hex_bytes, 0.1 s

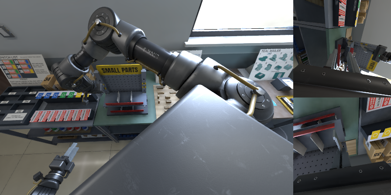R -305 536 406, -2 91 42, -100 0 -5, 3. L -386 608 87, 2 42 91, 13 -90 41, 30. Base. Head -41 56. Camera 795, 0 83 56, 100 0 0

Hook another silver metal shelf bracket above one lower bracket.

7EC7FE80B800800800FEE800800800800800800BA5800800800800800
